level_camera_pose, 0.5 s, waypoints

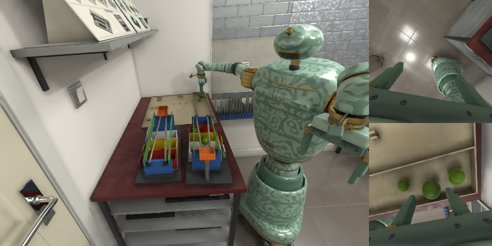R 113 523 1431, 0 100 0, -2 0 100, 62. L 352 342 342, -1 100 0, -43 0 90, 110. Base. Camera 592, -3 50 87, 100 6 0
R528631608500600500498500600062 L588586336499600500457500590110 B500500500

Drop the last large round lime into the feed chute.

R528641608500600500498500600062
